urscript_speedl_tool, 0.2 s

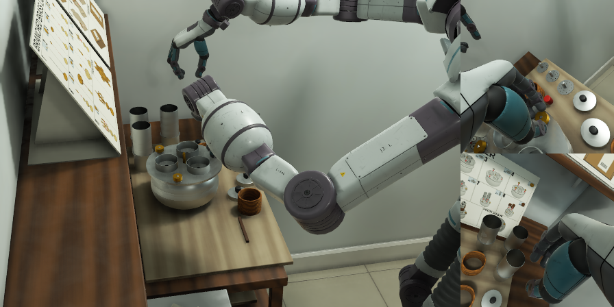R -120 899 1961, 1 100 0, -100 1 6, 32, tips 21 31 153, 34 84 155, 9 84 154. L -41 1015 1704, -1 100 -1, -4 -1 -100, 14, tips 21 -41 154, 34 -77 155, 8 -73 154. Base. Camera 1174, 0 52 85, 100 -1 0

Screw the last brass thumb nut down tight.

speedl(in_tool([0.000, 0.000, 0.000, 0.00, 0.00, 0.00]), a=5) # right
rq_move(186) # right
set_thumb([0.000, 0.000, 0.000]) # right
set_index([0.000, 0.000, 0.000]) # right
set_middle([0.000, 0.000, 0.000]) # right
speedl(in_tool([0.004, -0.001, -0.015, 0.00, 0.02, -1.45]), a=5) # left
rq_move(241) # left
set_thumb([0.002, -0.007, -0.001]) # left
set_index([0.000, 0.006, 0.000]) # left
set_middle([0.005, -0.001, 0.005]) # left
set_base([0.000, 0.000, 0.00])
